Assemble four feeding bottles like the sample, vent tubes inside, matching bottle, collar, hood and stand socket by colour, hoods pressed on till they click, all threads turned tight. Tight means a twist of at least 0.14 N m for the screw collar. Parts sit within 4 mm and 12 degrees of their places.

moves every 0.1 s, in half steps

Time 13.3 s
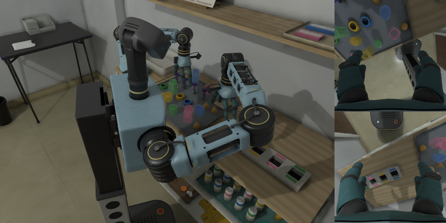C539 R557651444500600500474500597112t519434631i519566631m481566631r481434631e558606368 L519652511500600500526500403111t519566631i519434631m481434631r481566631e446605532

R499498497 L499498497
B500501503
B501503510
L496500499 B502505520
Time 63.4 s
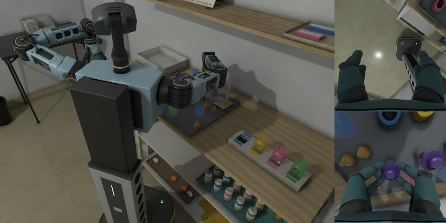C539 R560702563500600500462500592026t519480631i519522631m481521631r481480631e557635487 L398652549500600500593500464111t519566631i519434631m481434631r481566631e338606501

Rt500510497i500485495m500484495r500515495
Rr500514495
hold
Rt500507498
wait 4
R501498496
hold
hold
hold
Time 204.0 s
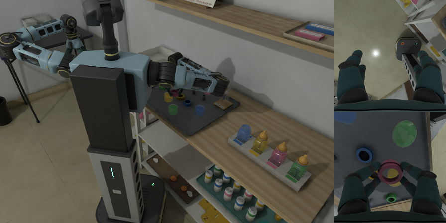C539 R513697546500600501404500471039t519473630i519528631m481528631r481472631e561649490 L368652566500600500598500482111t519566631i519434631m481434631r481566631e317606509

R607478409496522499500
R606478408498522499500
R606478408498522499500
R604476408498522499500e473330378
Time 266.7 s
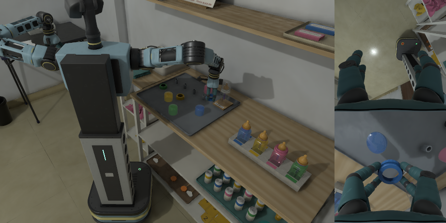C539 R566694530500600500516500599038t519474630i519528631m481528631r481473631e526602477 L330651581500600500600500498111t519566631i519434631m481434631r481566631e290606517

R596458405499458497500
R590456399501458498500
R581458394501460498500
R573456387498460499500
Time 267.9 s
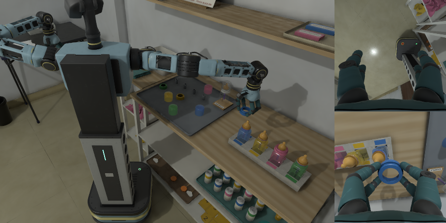C539 R596674470500600501446499584038t519474630i519528631m481528631r481473631e520610466 L330651581500600500600500498111t519566631i519434631m481434631r481566631e290606517

R513496427498462499500
R507502458498472499500
hold
hold
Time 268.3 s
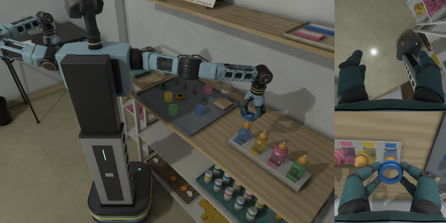C539 R598674462500600501434499575038t519474630i519528631m481528631r481473631e521613467 L330651581500600500600500498111t519566631i519434631m481434631r481566631e290606517

Rt499513497i501477493m501477493r501521494
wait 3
R499500502i501477492m501477492r501522493
hold
hold
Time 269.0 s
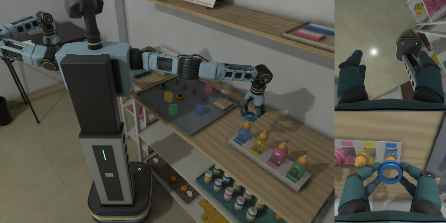C539 R598674463500600500434500575038t519473631i519527631m481527631r481473631e521613467 L330651581500600500600500498111t519566631i519434631m481434631r481566631e290606517

R499510502i501478493m501478493r501522494
R499524502i501478493m501478493r501522493
R499544502
R500558500
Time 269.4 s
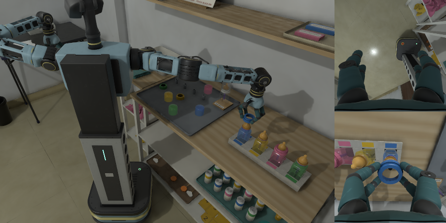C539 R598679463500600500434500575038t519473631i519527631m481527631r481473631e522615467 L330651581500600500600500498111t519566631i519434631m481434631r481566631e290606517

R500560500
R500552500
R497536501
R497522501
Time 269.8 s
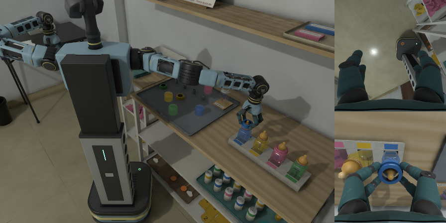C539 R598688463500600500434500575038t519473631i519527631m481527631r481473631e522620467 L330651581500600500600500498111t519566631i519434631m481434631r481566631e290606517

R498512499
R498506499
R500504500
hold
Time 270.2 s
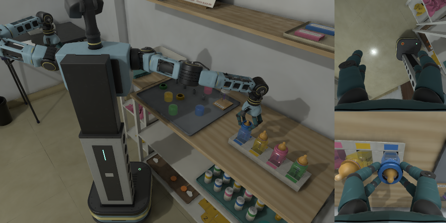C539 R598689463500600500434500575038t519473631i519527631m481527631r481473631e523621467 L330651581500600500600500498111t519566631i519434631m481434631r481566631e290606517

R499504502i501478493m501478493r501522493
R497506501i501478493m501478493r501522493
R497508501i501478493m501478493r501522493
R498508499i501478493m501478493r501522493
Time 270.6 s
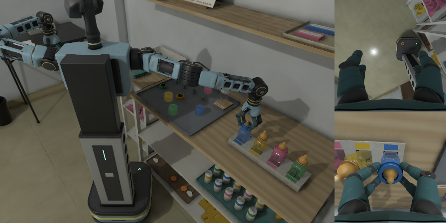C539 R597690463500600500434500575038t519473631i519527631m481527631r481473631e523621467 L330651581500600500600500498111t519566631i519434631m481434631r481566631e290606517

R500510500i501478493m501478493r501522493
Ri501478493m501478493r501522493
Ri501478493m501478493r501522493
Ri501478493m501478493r501522493
Ri501478493m501478493r501522493
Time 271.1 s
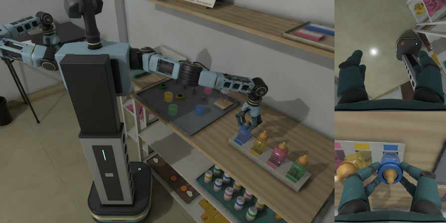C539 R597690463500600500434500575038t519473631i519527630m481527630r481473631e523621467 L330652581500600500600500498111t519566631i519434631m481434631r481566631e290606517

R502506501i501478493m501478493r501522493
R502496501i501478493m501478493r501522493
R502486501i501478493m501478493r501522493
R502484501i501478493m501478493r501522493
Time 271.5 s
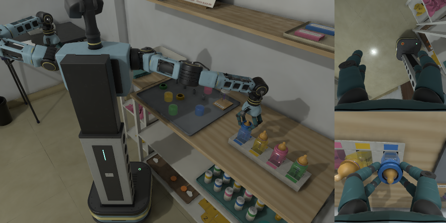C539 R598689463500600500434500575038t519473631i519527630m481527630r481473631e523621467 L330651581500600500600500498111t519566631i519434631m481434631r481566631e290606517

Ri501478493m501478493r501522493
R497496501i501478493m501478493r501522493
R497502501i501478493m501478493r501522493
R497506501i501478493m501478493r501522493
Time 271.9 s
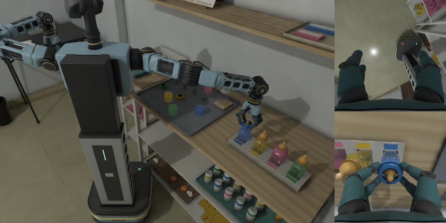C539 R598689463500600500434500575038t519473631i519527630m481527630r481473631e523620467 L330651581500600500600500498111t519566631i519434631m481434631r481566631e290606517

R498506499i501478493m501478493r501522493
R498504499i501478493m501478493r501522493
R498502499i501478493m501478493r501522493
R497504501i501478493m501478493r501522493
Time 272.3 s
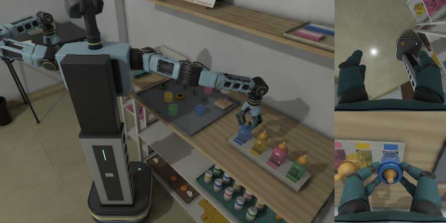C539 R598689463500600500434500575038t519473631i519527630m481527630r481473631e522621466 L330651581500600500600500498111t519566631i519434631m481434631r481566631e290606517

R499506502i501478493m501478493r501522493
R499508502i501478493m501478493r501522493
R500508500i501478493m501478493r501522493
Ri501478493m501478493r501522493
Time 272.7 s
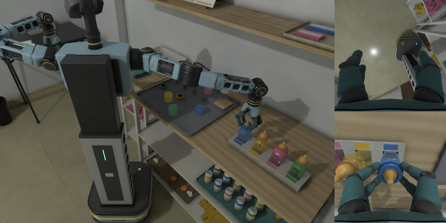C539 R598691463500600500434500575038t519473631i519527630m481527630r481473631e523621466 L330651581500600500600500498111t519566631i519434631m481434631r481566631e290606517

Ri501478493m501478493r501522493
Ri501478493m501478493r501522493
R500504500i501478493m501478493r501522493
Ri501478493m501478493r502522493
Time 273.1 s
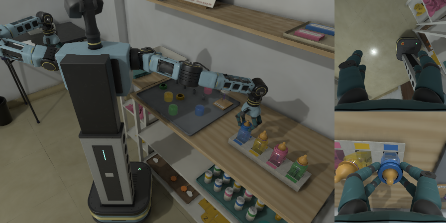C539 R597691463500600500434500575038t519473631i519527630m481527630r481473631e523621467 L330651581500600500600500498111t519566631i519434631m481434631r481566631e290606517

R500502500500504500500i502478494m502478493r502522493
R499500502500528500500i502478493m502478493r502522493e501492503
R499500502500558500500i502478493m502478493r502522493
R497500501500592500500i502478493m502478493r502522493
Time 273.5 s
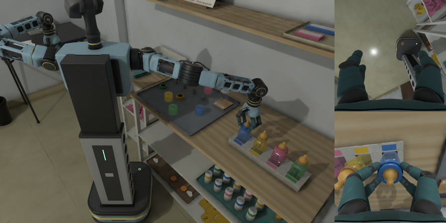C539 R598691463500600500450500587038t519473631i519527631m481527630r481473631e523621467 L330651581500600500600500498111t519566631i519434631m481434631r481566631e290606517

R499500502500616500500i502478493m502478493r502522493
R500500500500632500500i502478493m502478493r502522493e504488506
R500500500500638500500i502478493m502478493r502522493
R500500500500638500500i502478493m502478493r502522493
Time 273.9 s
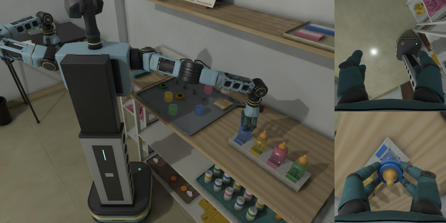C539 R598691463500600500525500597038t519473631i519527631m481527630r481473631e523619468 L330651581500600500600500498111t519566631i519434631m481434631r481566631e290606517

R499500502500638500500i502478493m502478493r502522493
R500500500500638500500i502478493m502478493r502522493e503484509
R498500499501640498500i502478493m502478493r502522493
R498500499501640498500i502478493m502478493r502522493
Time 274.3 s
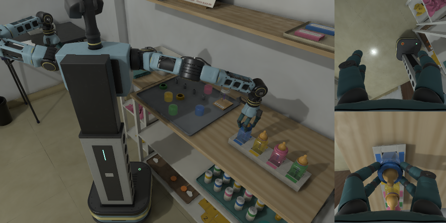C539 R597692463500600500588500548038t519473631i519527631m481527630r481473631e524617469 L330651581500600500600500498111t519566631i519434631m481434631r481566631e290606517

R499500502501640498500i502478493m502478493r502522493
R499500502502638501500i502478493m502478493r502522493
R499500502502638501500i502478493m502478493r502522493
R500500500500638500500i502478493m502478493r502522493e506484513
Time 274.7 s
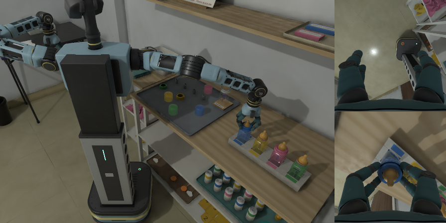C539 R597692463500600500595500468038t519473631i519527631m481527630r481473631e525615470 L330651581500600500600500498111t519566631i519434631m481434631r481566631e290606517

R500500500500640500500i502478493m502478493r502522493
R500500500500640500500i502478493m502478493r502522493
R500500500501640498500i502478493m502478493r502522493
R500500500500638500500i502478493m502478493r502522493e507482517
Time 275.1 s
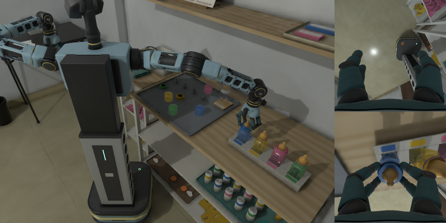C539 R598692463500600500540500408038t519473631i519527631m481527630r481473631e526612472 L330651581500600500600500498111t519566631i519434631m481434631r481566631e290606517

R497500501500638500500i502478493m502478493r502522493
R500500500500638500500i502478493m502478493r502522493
R499500502500640500500i502478493m502478493r502522493
R500500500500640500500i502478493m502478493r502522493e504494508
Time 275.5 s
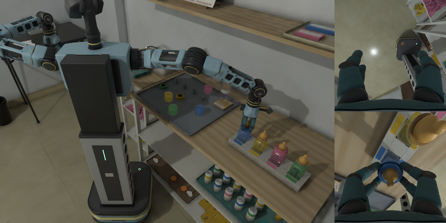C539 R597692463500600500460500408038t519473631i519527631m481527630r481473631e527610475 L330651581500600500600500498111t519566631i519434631m481434631r481566631e290606517

R500500500500636500500i502478493m502478493r502522493e500500500
R500500500500620500500i502478493m502478493r502522493
R500500500500598500500i502478493m502478493r502522493
R499500502498562499500i502478493m502478493r502522493
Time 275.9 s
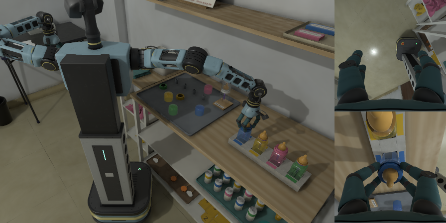C539 R598692463500600500411500454038t519473631i519527631m481527630r481473631e528609475 L330651581500600500600500498111t519566631i519434631m481434631r481566631e290606517

R499500502498532499500i502478493m502478493r502522493
Ri502478493m502478493r502522493
Ri502478493m502478493r502522493
Ri502478493m502478493r502522493
Rt500510497i501483495m501483495r501517495
Rt500504499i500494499m500494499r500506499
Rt500499500i500501500m500501500r500499500
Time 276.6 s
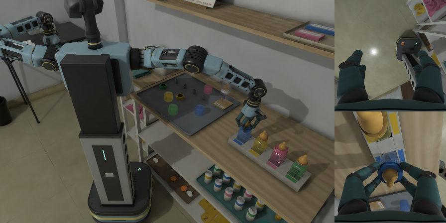C539 R598692463500600500407500462040t519472631i519528631m481528631r481472631e528609476 L330651581500600500600500498111t519566631i519434631m481434631r481566631e290606517

Rt500497500i500503500m500503500r500497500
Rt500495500i500504500m500504500r500495500
R498500499t500493500i500506500m500506500r500493500
Ri500506500m500506500
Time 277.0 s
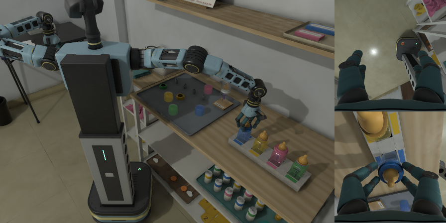C539 R598692463500600500407500462051t519466631i519533631m481533631r481467631e528609476 L330651581500600500600500498111t519566631i519434631m481434631r481566631e290606517

Rt500497500m500503500r500497500
R498498499500496500500i500501500
R500498500500474500500
R500498500500448500500
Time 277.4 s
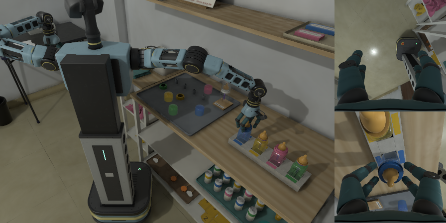C539 R598692463500600500411500455055t519465631i519536631m481535631r481465631e528609476 L330651581500600500600500498111t519566631i519434631m481434631r481566631e290606517

R500500500500416500500
R498500499500392500500
R498498499500378500500
R498498499500374500500
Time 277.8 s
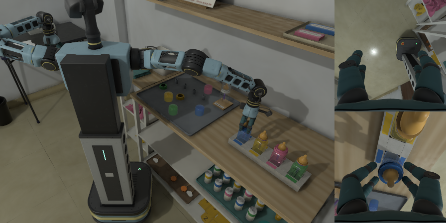C539 R598692463500600500454500411055t519465631i519536631m481535631r481465631e526611473 L330651581500600500600500498111t519566631i519434631m481434631r481566631e290606517

R498498499500374500500
R500500500500372500500
R499500502500372500500
R499498502500372500500
